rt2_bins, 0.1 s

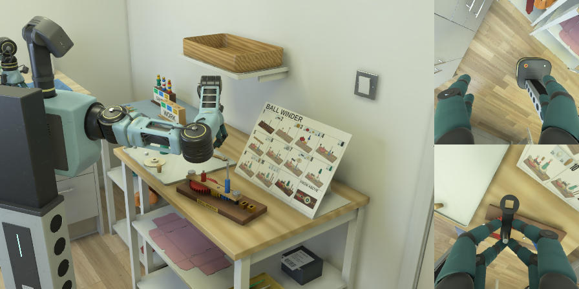R 336 -448 968, 1 -1 -100, -5 -100 1, 15, tips 19 -15 131, 19 16 131, -19 7 131, -19 -6 131. L 302 370 1047, 0 0 -100, 0 -100 0, 112, tips 19 66 131, 19 -66 131, -19 -66 131, -19 66 131. Base. Camera -1065 -976 1620, 86 31 -40, 34 -94 0

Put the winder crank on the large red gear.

0 122 122 127 128 128 160 254 128 128 128 128 128 128 128 128 128 128 128 128 128 128 128 128 128 128 0 128 128 128 128 128 128 128 128 128 128 128 128 128 128 128
